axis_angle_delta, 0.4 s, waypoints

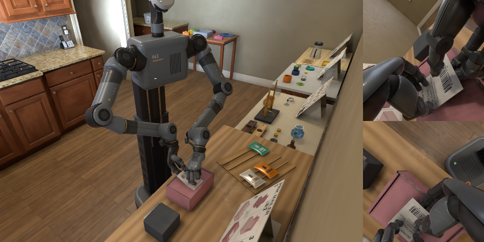R 417 -117 118, 86 20 -47, -41 -27 -87, 18, tips 17 30 124, 25 65 125, 6 63 125, -13 40 66. L 484 -90 103, 21 4 -98, -45 89 -6, 32, tips 17 -23 123, 26 -71 125, 6 -71 124, -13 -40 66. Base. Camera 1124 -607 971, -69 48 -54, 58 82 -2

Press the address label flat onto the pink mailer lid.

right position: 0.0 0.0 0.0; gripper: 1.9; thumb: 0.0 -0.1 0.0; index: 0.0 -0.1 -0.1; middle: 0.0 0.3 0.0; ring: 0.0 0.0 0.0
left position: 0.0 0.0 -0.1; rotation: -0.34 -0.93 -0.11 0.3; gripper: 3.2; thumb: -0.1 0.1 0.0; index: 0.0 0.0 0.0; middle: 0.0 0.1 0.0; ring: 0.0 0.0 0.0
base: 0.0 0.0 0.0
